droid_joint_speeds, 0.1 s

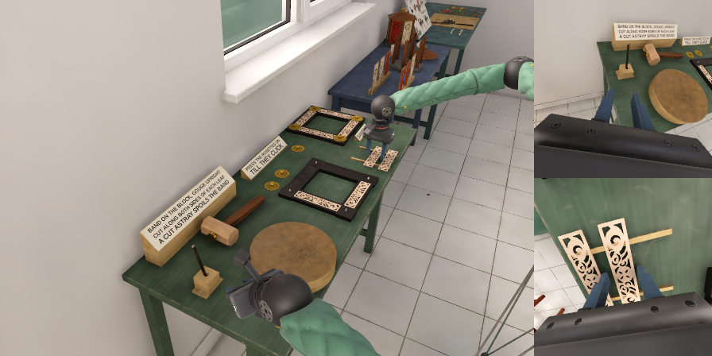R joints 79 67 -95 104 -98 77 -52, 726 -453 799, 0 0 -100, 100 -1 0, 48. L joints 36 90 -42 116 -94 33 1, 728 527 994, 71 -34 -61, -43 -90 0, 30. Torso joints 627. Base. Camera 376 1005 1688, 42 -71 -57, -86 -50 -1

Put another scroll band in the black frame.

[0.00, -0.01, 0.00, 0.00, 0.00, 0.01, 0.01, 0.70, 0.00, 0.00, 0.00, 0.00, 0.00, 0.00, 0.00, 0.73, 0.000, 0.000, 0.000, 0.00]
